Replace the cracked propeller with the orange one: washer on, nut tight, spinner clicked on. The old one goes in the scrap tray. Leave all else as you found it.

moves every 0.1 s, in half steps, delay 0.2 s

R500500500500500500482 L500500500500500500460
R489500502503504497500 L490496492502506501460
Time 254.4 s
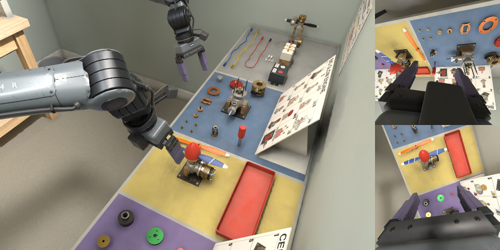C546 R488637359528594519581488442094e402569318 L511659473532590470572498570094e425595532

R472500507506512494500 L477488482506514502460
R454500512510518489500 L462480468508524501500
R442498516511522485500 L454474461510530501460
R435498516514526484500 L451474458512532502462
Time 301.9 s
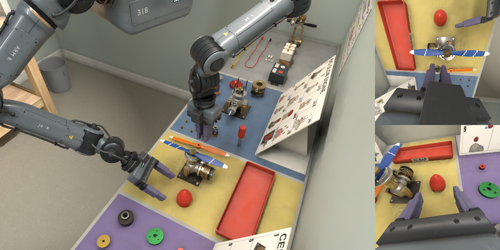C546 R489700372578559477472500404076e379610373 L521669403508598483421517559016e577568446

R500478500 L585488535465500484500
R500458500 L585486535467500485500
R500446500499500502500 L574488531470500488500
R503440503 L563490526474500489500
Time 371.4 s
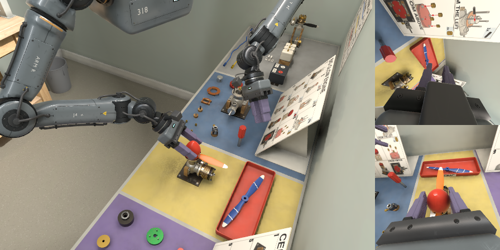C546 R511682396577559477471499404054e395621372 L566663415523568431543429444028e603574508

hold
R498508499
R498512499
R498518499
R498522499e507504498
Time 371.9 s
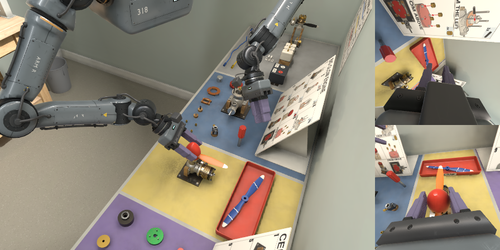C546 R511683396578558477471500404054e395621372 L566663414523568430543429444028e603574508

R498522499e510504497
R498522499501502503500
hold
hold
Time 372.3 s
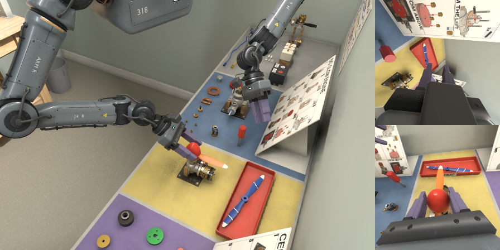C546 R511683396579557476471500404054e396621372 L566663414523568430543429444028e603574508

R498516499
R498510499
R498504499
R498498499
hold
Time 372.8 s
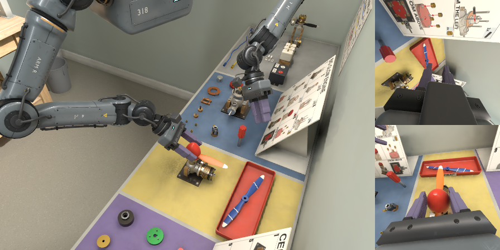C546 R511683396578558477471500404054e396621372 L566663415523568431543429444028e603574508

hold
hold
R498500499500500500526
hold
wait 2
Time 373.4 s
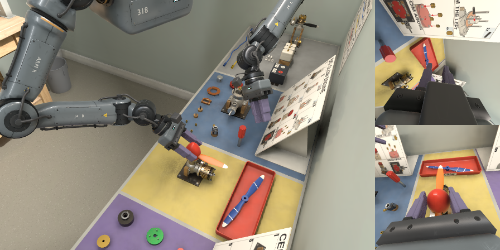C546 R511683396578558477471500404054e396621372 L566663415523568431543429444028e603574508

hold
hold
R502498501
R500480500
R500458500
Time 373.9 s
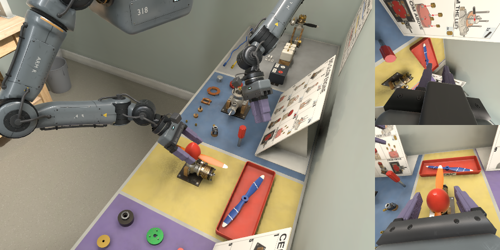C546 R511683396578558477471500404080e395621372 L566663415523568431543429444028e603574508

R500438494500498500500
R497430484500494500500
R492440455500488500500
R486458428501482498500
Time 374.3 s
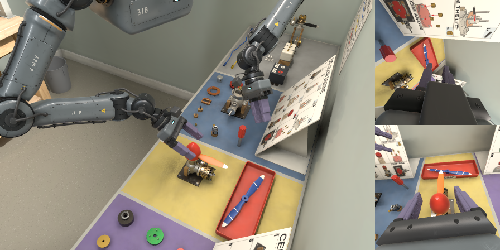C546 R511672396578558478472500404080e393615368 L566663415523568431543429444028e603574508

R481474411501480498500
R478484408500482500500
R482488416500484500500
R484490429500486500500
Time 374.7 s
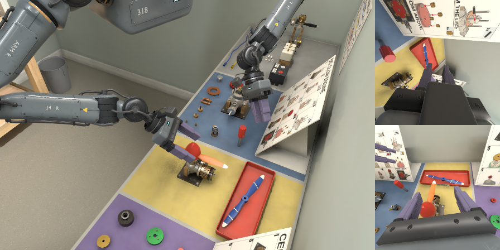C546 R508664379581558487485500401080e384595359 L566663414523568430543429445028e603574508

R489494446500488500500
R492494461501492498500
R496498480
R498500493
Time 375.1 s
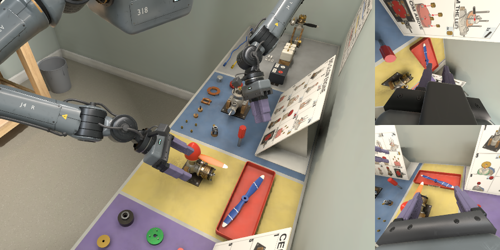C546 R505662365582557495494500400080e381586358 L566663414523568430543429444028e603574508

hold
R500500500
hold
hold
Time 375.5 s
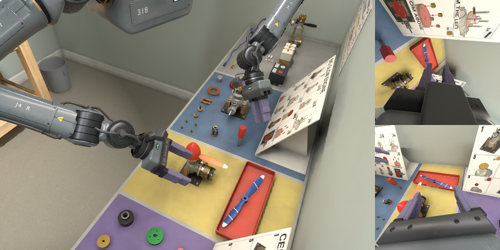C546 R505662364582557496495500400080e381586358 L566663415523568431543429444028e603574508

hold
hold
hold
hold
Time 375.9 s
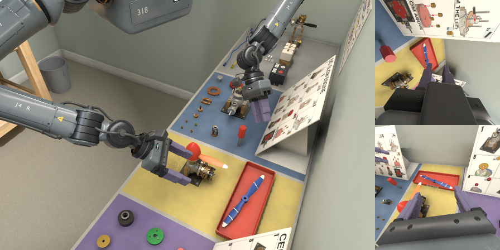C546 R505662364582557496495500400080e381586358 L566663415523568431543429444028e603574508

hold
hold
hold
hold
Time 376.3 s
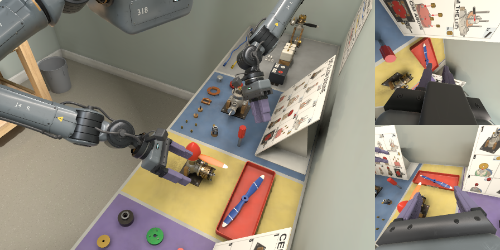C546 R505662364582557496495500400080e381586358 L566663415523568431543429444028e603574508

done
